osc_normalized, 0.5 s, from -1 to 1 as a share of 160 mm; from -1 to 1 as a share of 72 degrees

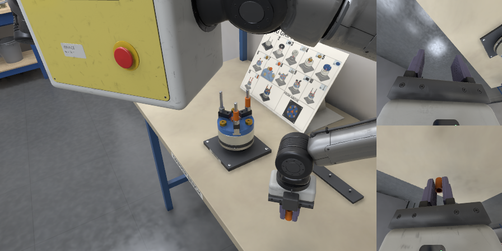R 71 -303 93, -1 0 -100, 14 -99 0, 16. L 348 261 229, 0 0 -100, -1 -100 0, 60. Base. Camera -427 -365 698, 70 43 -58, 45 -88 -11

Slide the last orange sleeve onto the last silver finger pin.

[0.605, 0.150, 0.394, 0.000, 0.000, 0.000, 1.00, 0.000, 0.000, 0.000, 0.000, 0.000, 0.000, -0.27, 0.000, 0.000, 0.000]
